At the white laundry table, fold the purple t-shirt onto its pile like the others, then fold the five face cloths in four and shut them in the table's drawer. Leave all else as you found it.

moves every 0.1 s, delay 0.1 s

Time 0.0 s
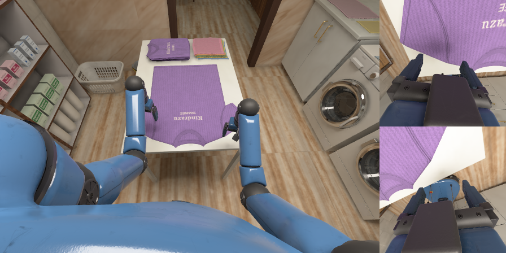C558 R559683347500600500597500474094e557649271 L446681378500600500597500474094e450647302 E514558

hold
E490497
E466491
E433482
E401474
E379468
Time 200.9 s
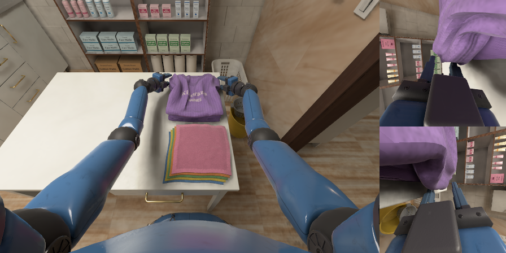C555 R549660444455539580481408534045e565621319 L475656446547540579480592466039e448622320 E500555

R498498500 L504500497
R498498500500500500483 L504500498500500499486
R497498500
L504501499
hold
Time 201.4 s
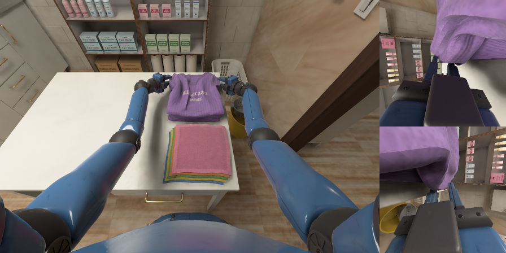C555 R549660444456539581480408534029e565622319 L475657445546540579480592466025e448623319 E500555

R496498499500499501490 L504499500500501499490
R499499499500500500490 L500499500
R500499500500500500497 L500500500500500500497
hold
hold
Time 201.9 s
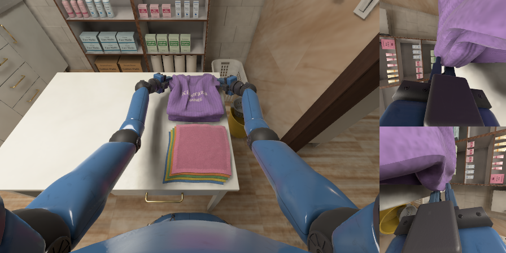C555 R548660444455539580481408534016e565621319 L476657445547539579480592466012e448623320 E500555

hold
R500499499500500500492 L500499499500500500495
L500500499
R499499500
L500500500
hold
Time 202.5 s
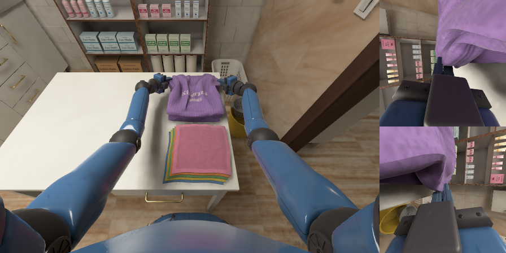C555 R548660444455539580481408534007e565622319 L476657445547539579480592466007e448623320 E500555

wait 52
R500499500
hold
hold
R500499499
hold
hold
R500499500
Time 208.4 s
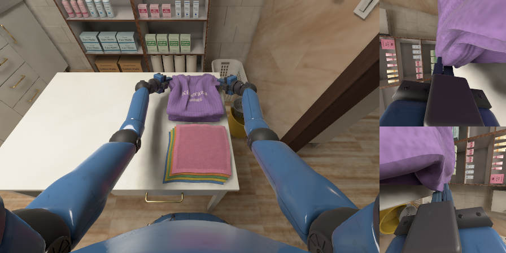C555 R548659444455539580481408534007e565622319 L476657445547539579480592466007e448623320 E500555

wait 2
R500497499 L499498499
R500494498500501500500 L499495498500499500500
R500491497500502500500 L499491497
R499487495500502500500 L499488496500498500500
R500482495500502500500 L498485494500497500500
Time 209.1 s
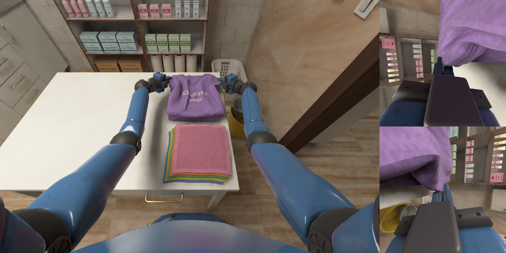C555 R548655443457539581481408535007e564625316 L476654444546539580481592466007e448626317 E500555

R500481494500503500500 L498482493501497500500
R500479493500503500500 L497480493501497500500
R499477493500503500500 L497479493500497500500
R500476494500503500500 L498479492500497500500
R500477494500503500500 L498479493500497500500
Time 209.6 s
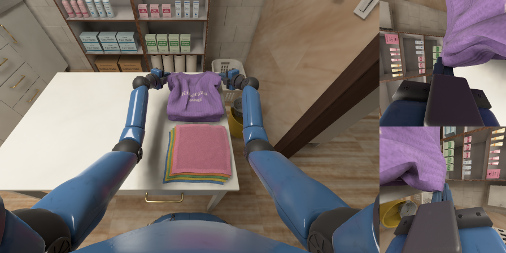C555 R548644439462540583483408536007e562630311 L474643440541539583483592465007e449631313 E500555

R500478493501503500500 L498480493500497500500
R500480494501503500500 L498481494500497500500
R500483495500502500500 L498484494500497500500
R500485496500502500500 L498487495500498500500
R500489497 L499491497
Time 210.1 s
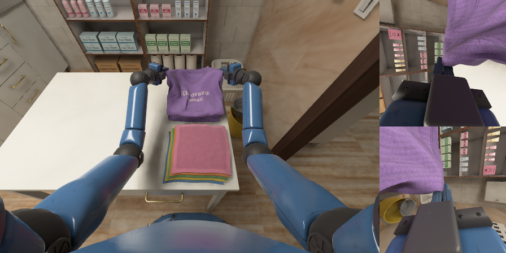C555 R548634436466539585485408536007e561632309 L473634437536539585484592464007e449633311 E500555

R500493498500501501500 L499494498500499500500
R500497499
R499499499500500500500
L500499500
hold
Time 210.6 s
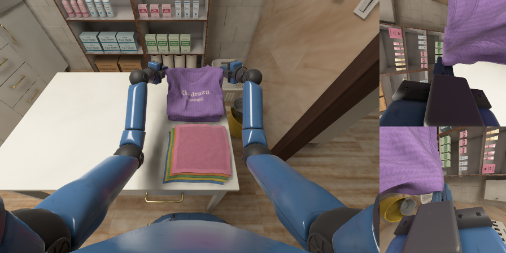C555 R548632436466539586486408536007e561633309 L473632437535539585485592464007e450633310 E500555

hold
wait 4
R500497498 L500497497
R501493496501500500500 L500493495501500500500
R501489492 L500489492502500499500
R500485488502500501500 L499485489502500499500
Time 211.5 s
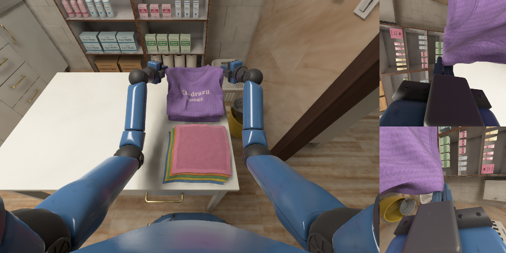C555 R548630434466538586486408536007e561634308 L473630435536538585485593465007e449634309 E500555

R500481485503500501500 L499481485502500499500
R501479484503500501500 L499479483503500499500
R501479483502500501500 L499479483503500499500
R500479483503500502500 L499480483502500499500
R500482483 L500481483502500499500
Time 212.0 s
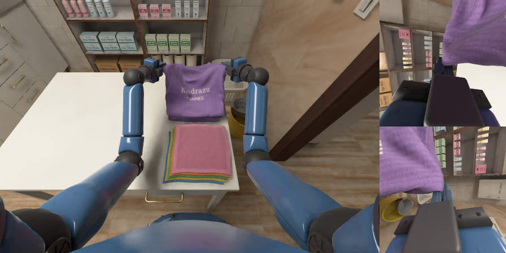C555 R548619425466533588488406531007e561638304 L472619426536533587487594469007e449638305 E500555

R500483483502500501500 L500483483503500499500
R500485482503500501500 L500485482503501499500
R500487481 L500486481502501499500
R500487480502500501500 L500487480502500499500
R500487479502500501500 L500487479502500499500
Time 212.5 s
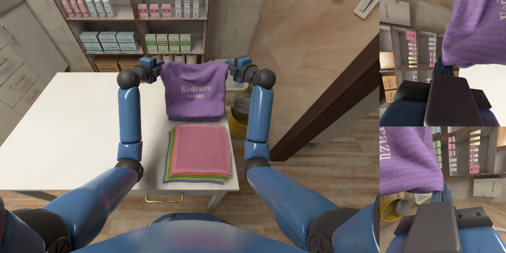C555 R548611415465529589490404527007e561641299 L472611416537529588489596474007e449642300 E500555

R500487479503500501500 L500488478502500499500
R500488479 L500488479502500499500
R499490480502499501500 L500490481502500499500
R499492483 L500492484502500499500
R500494489501500500500 L500494488
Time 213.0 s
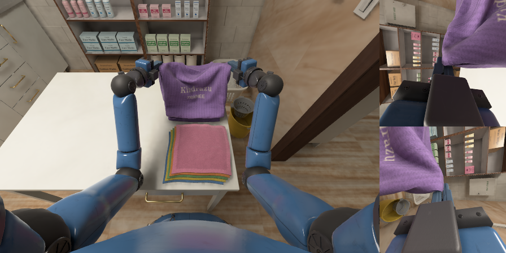C555 R547605404464525590491403523007e561645293 L472605405537525589490597477007e449645294 E500555

R501496493 L500496492
R500498496
R500499499500500501500
hold
L500499500
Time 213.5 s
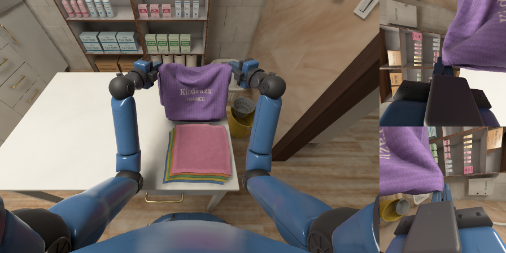C555 R548604402465524590491403523007e561645292 L472604403538525589491597477007e449646293 E500555

hold
B495500500
B484499501
B470497501
B457495502
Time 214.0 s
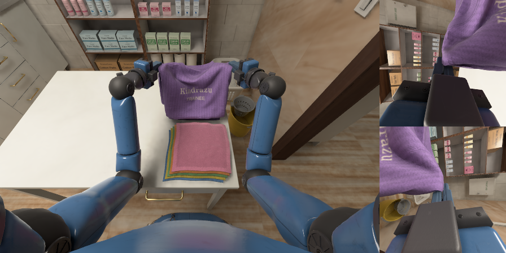C556 R548605402465525590491403524007e562645290 L472605402538525589491597477007e449646291 E500555

B447494502
R501496495501500500500 B442494502
B441494502
B444494502
B451494502
